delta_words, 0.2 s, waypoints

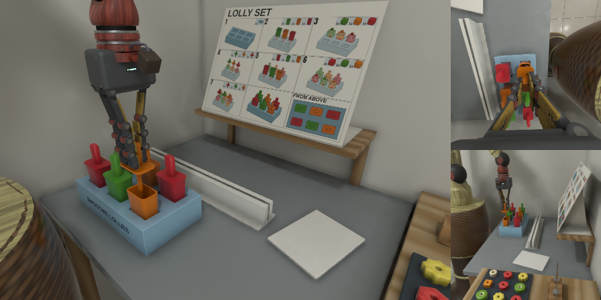R -161 210 435, 0 100 0, -65 0 -76, 12. Camera 394, 0 42 91, 100 -1 0

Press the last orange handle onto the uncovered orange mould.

R down 22 away 1 tipaway 0 close 5
